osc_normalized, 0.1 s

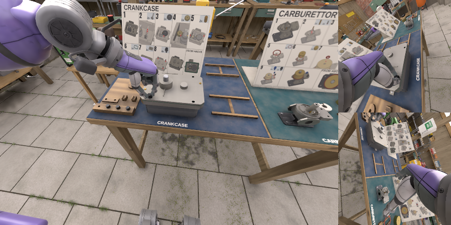R 348 -386 242, 27 -32 -91, 76 65 0, 96, tips 15 -12 123, 21 106 124, 4 106 125, -13 107 122. L 456 111 105, 3 -4 -100, -56 82 -5, 1, tips 16 -36 124, 16 -58 125, 7 -45 63, -10 -43 56. Base. Camera 186 10 352, 63 8 -77, 13 -99 0

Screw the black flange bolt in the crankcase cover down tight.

[0.000, 0.000, 0.000, 0.000, 0.000, 0.000, -1.00, 0.000, 0.000, 0.000, 0.000, 0.000, 0.000, 0.000, 0.000, 0.000, 0.000, 0.000, 0.000, 0.003, 0.001, 0.000, 0.008, -0.006, -0.265, 1.00, 0.000, 0.000, 0.000, 0.000, 0.000, 0.000, 0.000, 0.000, 0.000, 0.000, 0.000, 0.000, 0.000, 0.000, 0.000]
